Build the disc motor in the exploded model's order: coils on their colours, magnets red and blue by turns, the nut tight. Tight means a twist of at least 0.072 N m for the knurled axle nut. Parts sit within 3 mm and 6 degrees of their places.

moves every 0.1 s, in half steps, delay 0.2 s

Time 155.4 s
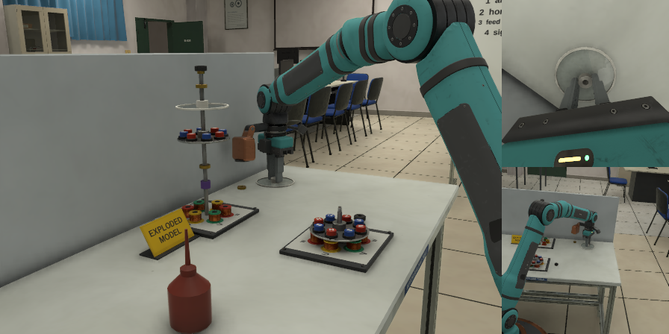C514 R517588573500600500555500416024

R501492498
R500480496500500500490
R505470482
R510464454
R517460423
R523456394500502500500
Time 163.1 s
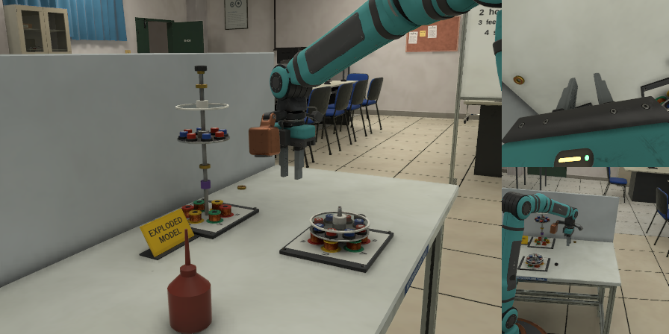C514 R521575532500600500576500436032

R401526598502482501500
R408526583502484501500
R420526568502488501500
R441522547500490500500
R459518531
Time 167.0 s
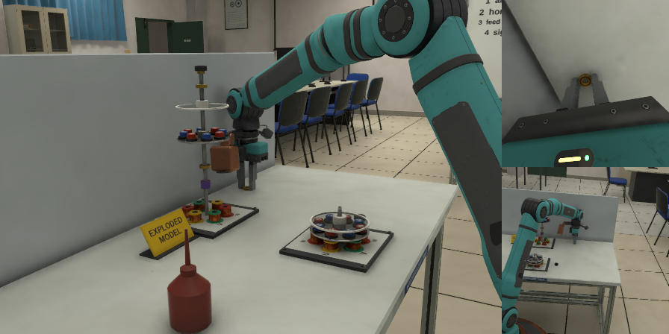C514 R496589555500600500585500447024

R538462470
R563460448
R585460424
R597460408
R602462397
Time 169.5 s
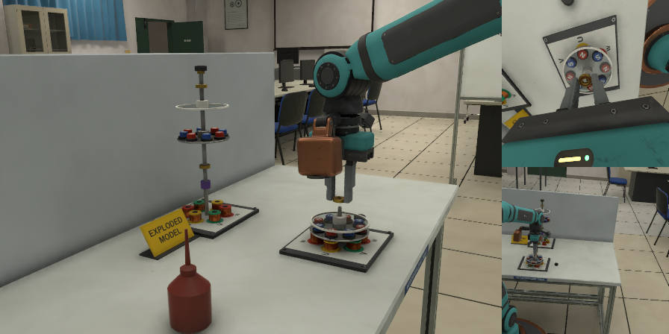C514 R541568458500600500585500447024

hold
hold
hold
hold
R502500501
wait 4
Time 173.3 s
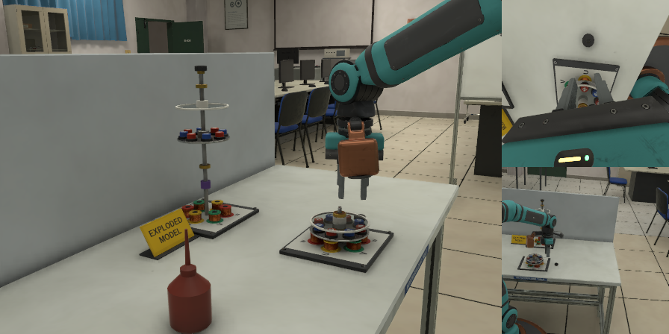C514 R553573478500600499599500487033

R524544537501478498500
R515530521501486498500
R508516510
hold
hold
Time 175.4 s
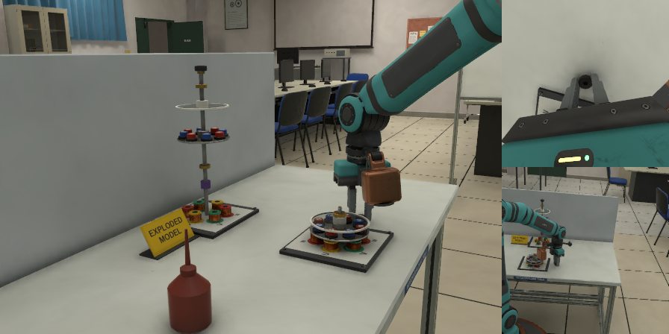C514 R558588488500600500600500506023

R499486497
R499472494500498500504
R492452483500492500500
R485434469502486501500
R472422448502474501500
R460416429500464500500
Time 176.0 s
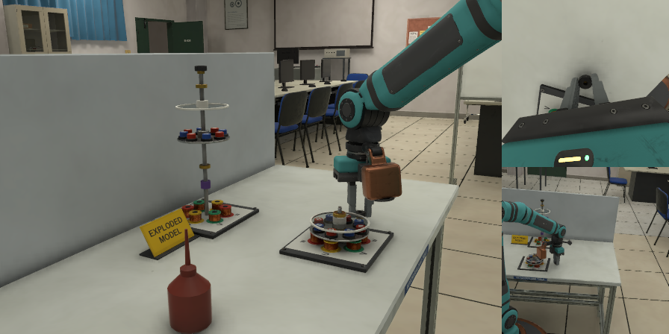C514 R558584487500600500600500508023

R453424415500456500500
R451434406500454500500
R451448406499454502500
R452458409499454502500
R457474420497458501500
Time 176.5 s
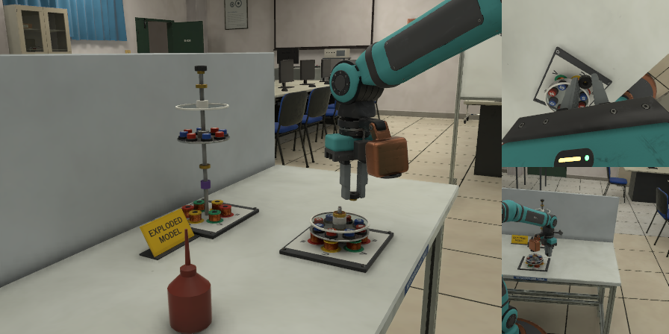C514 R550569473500600501595499533023

R462488433500466500500
R475502450500476500500
R484510466500484500500
R491510480499490502500
hold
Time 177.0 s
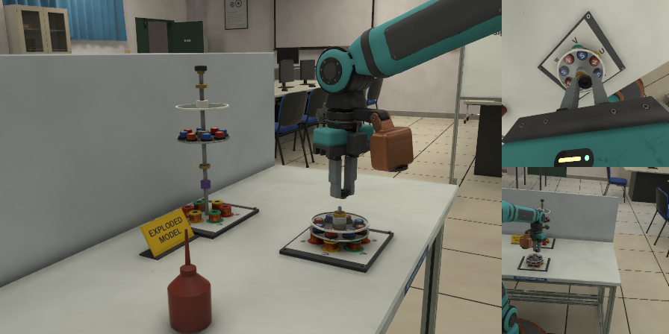C514 R542566459500600501584499555023

hold
hold
hold
R500502500
R500506500
R500512500
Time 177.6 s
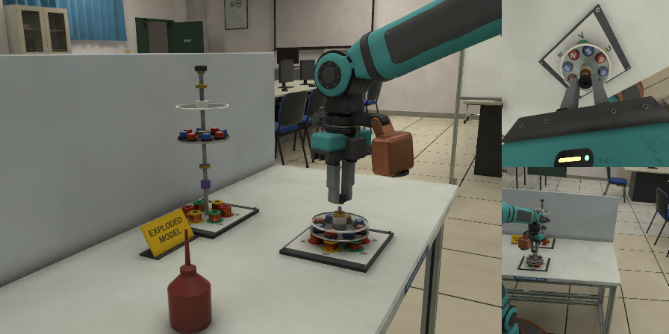C514 R541567457500600500582500557023

R500514500
R501514498
R501514498
hold
hold
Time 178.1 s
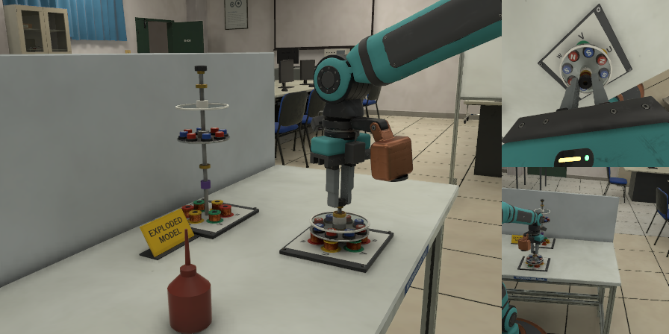C514 R541569458500600500582500557023

hold
R501500498500500500500
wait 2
R501500498500544500500
R501500498500588500500
R501500498500624500500
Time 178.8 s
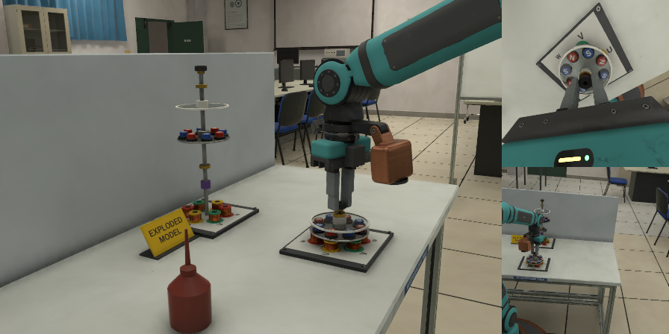C514 R541570458500600500582500557023

R499500497500638500500
R499500497500644500500
R499500497500646500500
R499500497500646500500
R499500497500646500500
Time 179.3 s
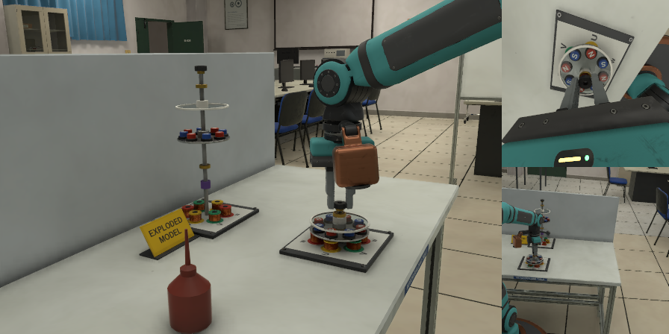C514 R541571458500600500597500477023

R499500497500646500500
R499500497499646502500
R498500499501646503500
R498500499502646501500
R498500499500646500500
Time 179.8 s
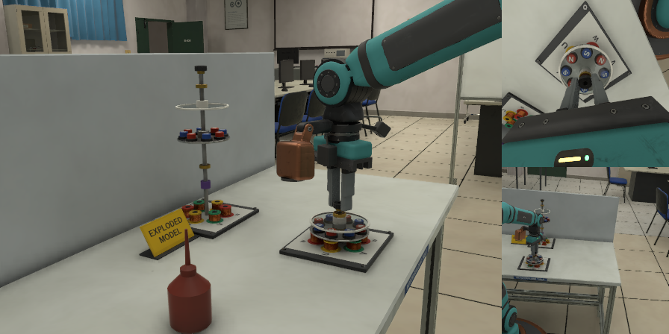C514 R541571458500600500534500406023

R498500499500646500500
R498500499502646501500
R498500499502646501500
R498500499502646501500
R498500499502646501500
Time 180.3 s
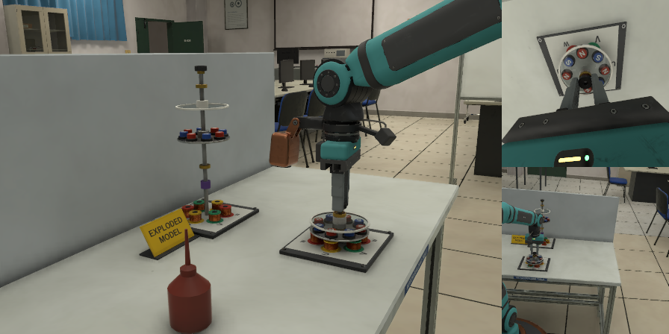C514 R541571457500600500440500420023

R498500499502646501500
R500500500502646501500
R500500500500646500500
R500500500500646500500
R500500500500646500500
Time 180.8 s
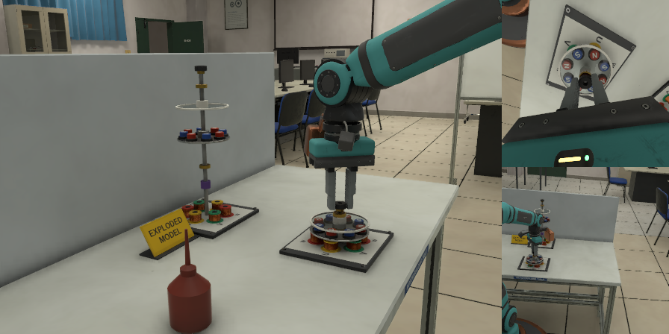C514 R541571457500600500400500507023

R500500500500646500500
R500500500500646500500
R500500500500646500500
R500500500500648500500
R500500500500648500500
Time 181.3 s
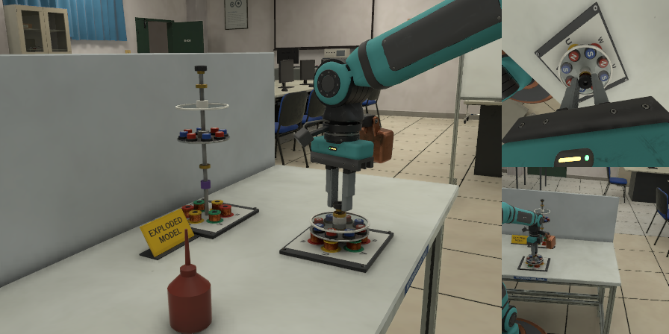C514 R541571457500600500452500588023

R501500498500646500500
R501500498500638500500
R501500498500602500500
hold
hold
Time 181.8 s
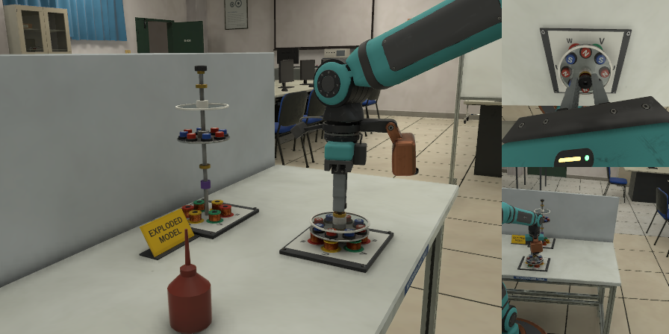C514 R541571458500600500545500589023

hold
R501500498500504500500
hold
hold
R501500498500500500510
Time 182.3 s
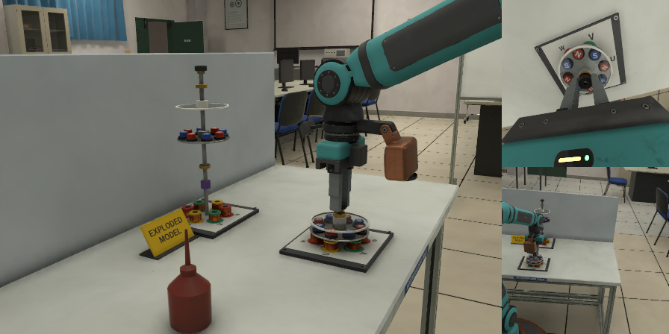C514 R541571458500600500560500580023

R501500498500500500508
hold
hold
R501496498500492500500
R501498498500456500500
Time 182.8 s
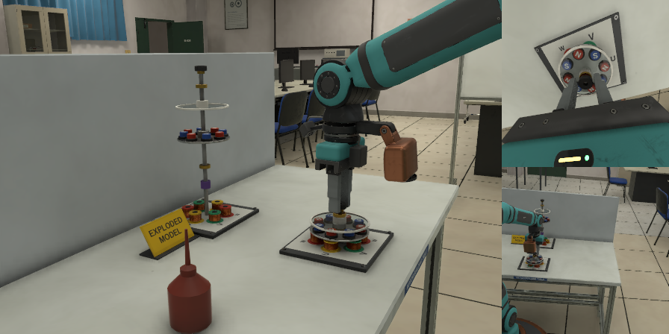C514 R541571457500600500560500580031

R501498498500414500500
R501498498500380500500
R501498498500364500500
R501498498500358500500
R501498498500356500500
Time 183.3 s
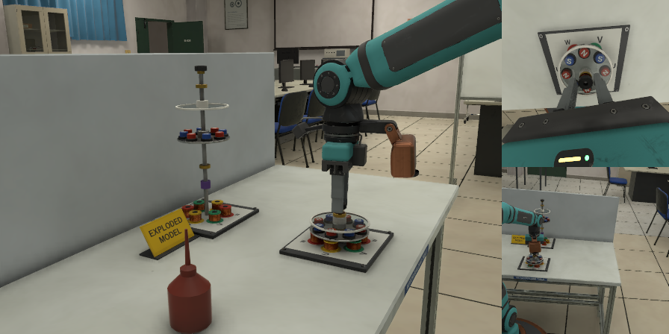C514 R541571457500600500519500598031

R501498498500354500500
R503498499502354501500
R502498501502356501500
R503498499502356501500
R501498498500356500500
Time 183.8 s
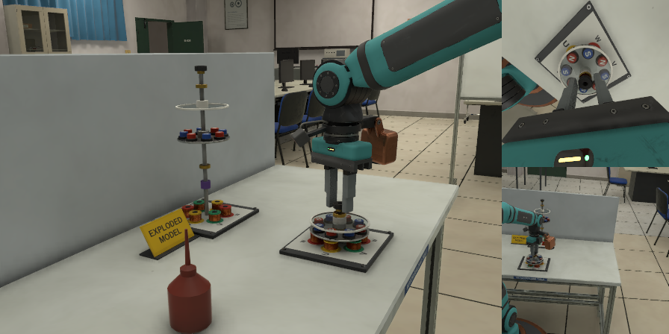C514 R541571457500600500428500570031

R501498498500354500500
R501498498500356500500
R501498498500356500500
R501498498500356500500
R501498498499354502500
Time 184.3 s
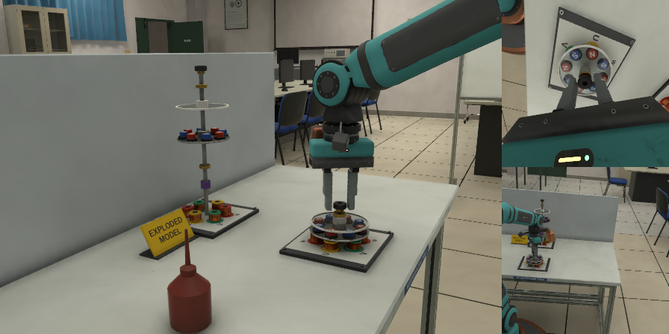C514 R541571457500600500402500478031

R500498500499354502500
R502498501499356502500
R502498501500356500500
R501498498500356500500
R501498498500356500500
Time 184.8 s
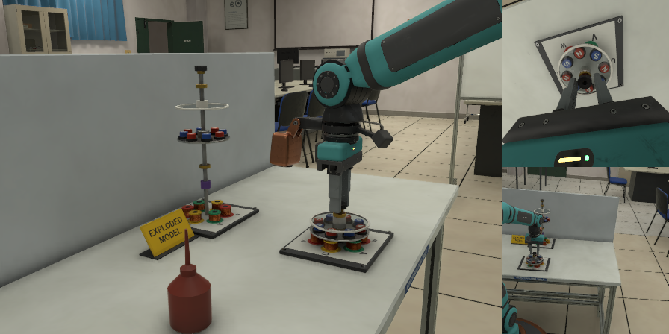C514 R541571458500600500465500406031

R501498498500356500500
R501498498500354500500
R501498498500354500500
R501498498500354500500
R502498501500356500500
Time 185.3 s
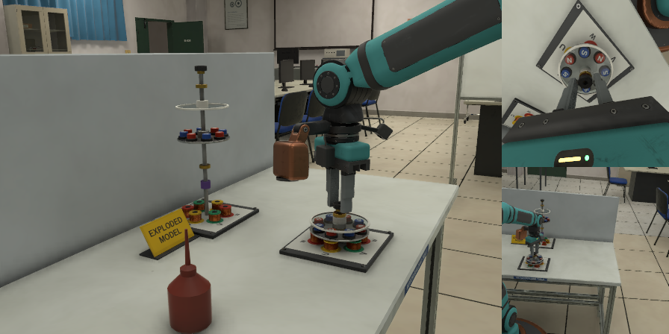C514 R541571457500600501560500420031

R502498501498356499500
R500498500498356499500
R501498498500356500500
R501498498500362500500
R501498498500400500500
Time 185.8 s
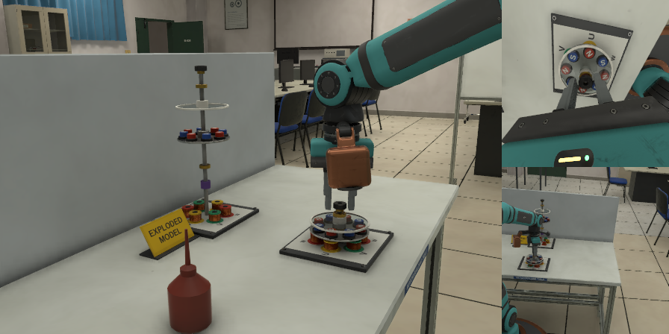C514 R541571458500600500600500506031

R501498498500442500500
hold
hold
hold
hold
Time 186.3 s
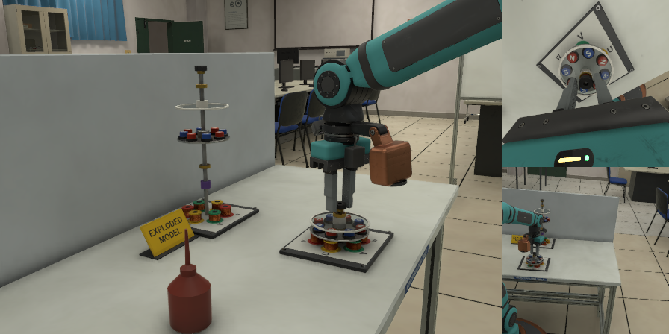C514 R541571457500600500582500557031

R501498498500500500486
hold
hold
hold
R501498498500508500500
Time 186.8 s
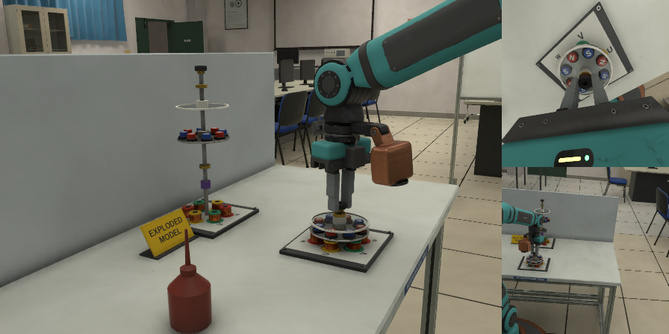C514 R541571458500600500582500557023

R501498498500544500490
R501498498500588500500
R501498498500620500500
R501498498500636500500
R501498498500642500500
R499498497500644500500
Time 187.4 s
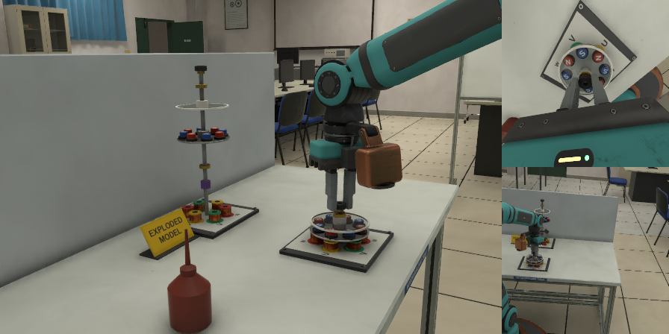C514 R541571458500600500599500515023

R499498497500644500500
R499498497500644500500
R498498499500644500500
R498498499500646500500
R498498499499646502500
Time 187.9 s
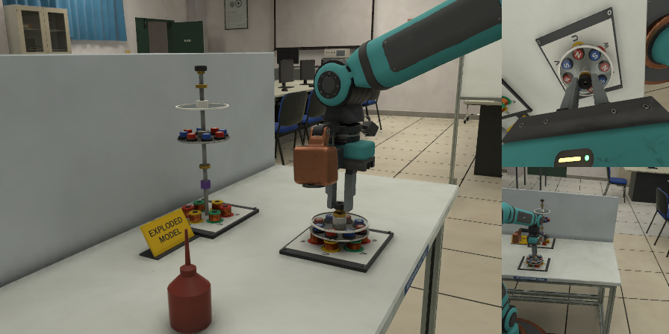C514 R541571458500600500567500426023

R498498499499644502500
R498498499499644502500
R498498499499644502500
R498498499499646502500
R498498499499646502500
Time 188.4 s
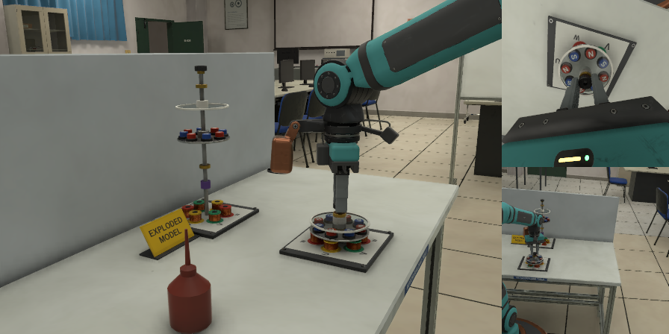C514 R541571457500600500474500403023

R498498499499644502500
R498498499499644502500
R498498499499644502500
R498498499501644503500
R500498500501644503500
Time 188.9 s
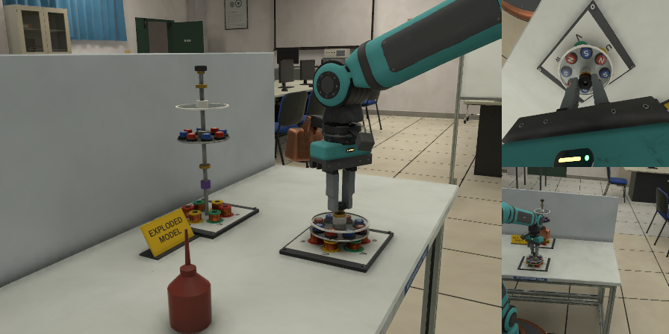C514 R541571457501600500405501469023

R500498500502646501500
R500498500502646501500
R500498500502646501500
R500498500502644501500
R500498500502644501500
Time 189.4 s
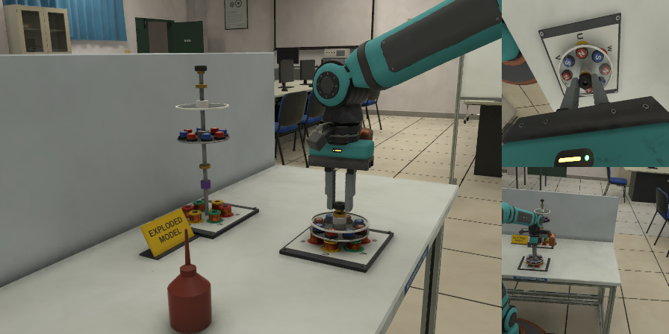C514 R541571457501600500422501563023

R500498500502644501500
R500498500502644501500
R500498500502646501500
R500498500502638501500
R500498500502602501500
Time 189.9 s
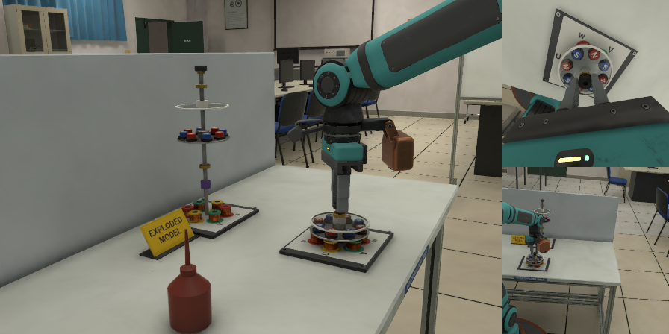C514 R541571457500600499510501599023

hold
hold
hold
hold
hold
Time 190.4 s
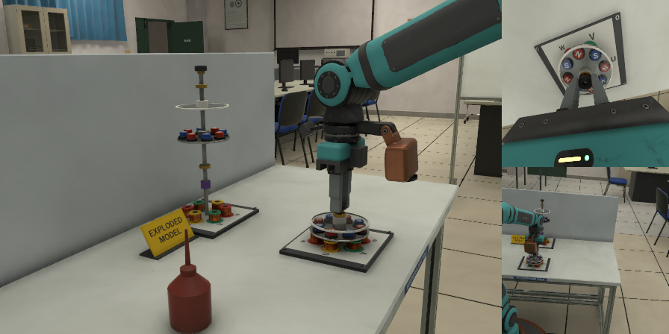C514 R541571457500600499560501580023

R501498498503500499510
R501498498503500499509
hold
hold
R500498500500492500500
